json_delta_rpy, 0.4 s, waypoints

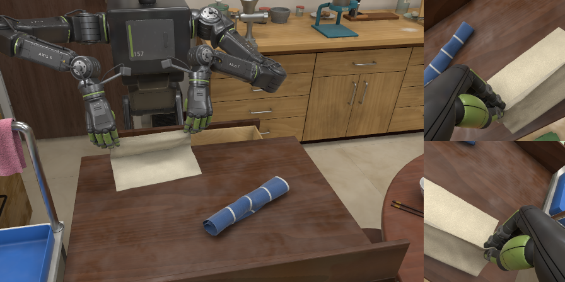R 473 -145 887, -17 12 -98, 98 12 -15, 0, tips 15 38 125, 22 50 125, 4 48 126, -13 47 122, -28 49 109. L 438 77 889, -16 -18 -97, -99 2 16, 0, tips 14 -40 125, 22 -47 125, 4 -49 126, -12 -47 122, -28 -49 109. Base. Camera 1435 -62 1496, -82 18 -54, 20 98 1

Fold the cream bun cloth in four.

{"right": {"position": {"x": 20.9, "y": 3.1, "z": -14.2}, "rotation": {"roll": -0.4, "pitch": 1.2, "yaw": 0.0}, "thumb": {"thumb_x": 1.0, "thumb_y": 13.5, "thumb_z": -4.1}, "index": {"index_x": -1.2, "index_y": -7.1, "index_z": -2.5}, "middle": {"middle_x": 0.0, "middle_y": -3.4, "middle_z": -1.7}, "ring": {"ring_x": 0.0, "ring_y": -0.1, "ring_z": 0.0}, "little": {"little_x": -0.1, "little_y": 0.4, "little_z": 0.0}}, "left": {"position": {"x": 20.6, "y": 2.6, "z": -14.8}, "rotation": {"roll": 0.6, "pitch": 0.8, "yaw": 0.4}, "thumb": {"thumb_x": 1.8, "thumb_y": -12.7, "thumb_z": -4.3}, "index": {"index_x": -1.4, "index_y": 6.2, "index_z": -2.1}, "middle": {"middle_x": 0.5, "middle_y": 4.3, "middle_z": -2.1}, "ring": {"ring_x": 0.0, "ring_y": -0.8, "ring_z": 0.0}, "little": {"little_x": 0.2, "little_y": -0.2, "little_z": 0.0}}, "base": {"forward": 0.0, "left": 0.1, "turn_left": 0.0}}
